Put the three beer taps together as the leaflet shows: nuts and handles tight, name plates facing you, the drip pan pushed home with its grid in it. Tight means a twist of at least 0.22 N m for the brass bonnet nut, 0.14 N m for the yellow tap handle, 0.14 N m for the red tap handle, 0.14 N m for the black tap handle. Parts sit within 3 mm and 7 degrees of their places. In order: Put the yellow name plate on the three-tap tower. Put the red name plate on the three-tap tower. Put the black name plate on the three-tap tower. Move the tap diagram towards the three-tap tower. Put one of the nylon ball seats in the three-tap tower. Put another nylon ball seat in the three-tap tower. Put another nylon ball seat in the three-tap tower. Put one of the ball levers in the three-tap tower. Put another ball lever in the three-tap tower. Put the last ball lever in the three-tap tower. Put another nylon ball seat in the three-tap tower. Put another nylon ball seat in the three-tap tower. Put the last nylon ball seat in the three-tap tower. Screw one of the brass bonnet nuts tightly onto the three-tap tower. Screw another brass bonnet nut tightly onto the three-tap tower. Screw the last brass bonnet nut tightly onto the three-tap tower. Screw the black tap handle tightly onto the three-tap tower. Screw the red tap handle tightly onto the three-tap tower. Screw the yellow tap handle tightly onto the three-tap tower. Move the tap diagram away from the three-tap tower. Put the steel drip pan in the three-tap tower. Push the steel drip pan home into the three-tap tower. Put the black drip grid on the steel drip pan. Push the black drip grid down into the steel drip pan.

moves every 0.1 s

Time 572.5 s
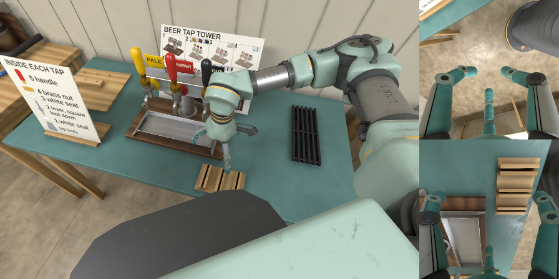C554 R511636340499600500427500431142t500412643i576544643m424544643e576560340 L387566284500600500599500485050t500533647i528483646m472483647e362520219 E481554

R571486512500522499500
R571487514500522499500e563488471
R570487516500522499500e558487469
R569489518500522500500e553489467
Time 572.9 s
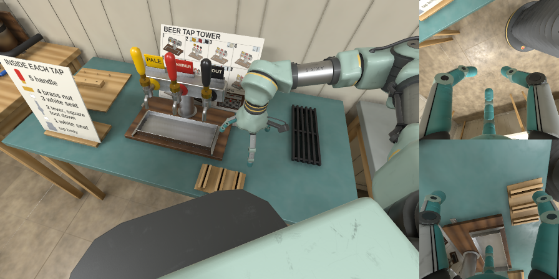C554 R533632345500600500413500451142t500412643i576544643m424544643e597556331 L387566284500600500599500485050t500533647i528483646m472483647e362520219 E481554

R569490520500522500500e548491466
R569491521500522500500
R568492523500522500500
R567493525500522500500
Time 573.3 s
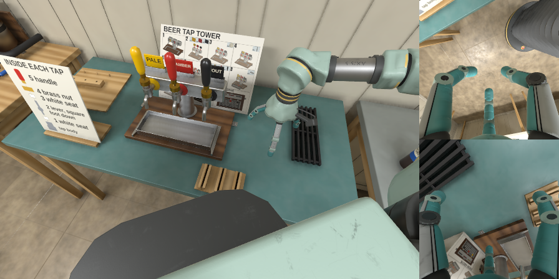C554 R554630352499600500404499473142t500412643i576544643m424544643e612553320 L387566284500600500599500485050t500533647i528483646m472483647e362520219 E481554

R566495528500522499500
R565497530500522499500
R564499534500522499500
R562502537500522500500
